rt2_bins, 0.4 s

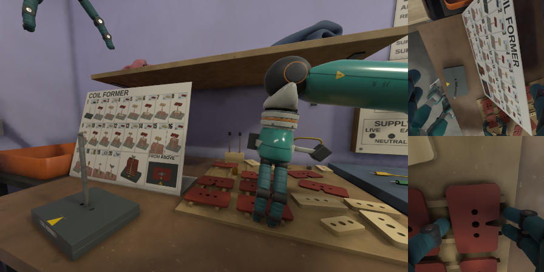R 429 -135 25, 3 13 -99, -93 38 2, 63, tips 0 -41 145, 12 40 147, -12 39 147. L 562 292 400, 14 -5 -99, 75 -64 14, 126, tips 0 75 145, 12 -74 147, -12 -74 147. Base. Head -3 6. Camera 183 -5 182, 99 -6 -10, -6 -100 0

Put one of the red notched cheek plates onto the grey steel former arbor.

0 128 128 128 128 128 128 171 128 129 128 128 127 128 128 124 128 128 128 128 128 128 128 0 128 128 128 128 128 128 128 128 128 128 128 128 128 128
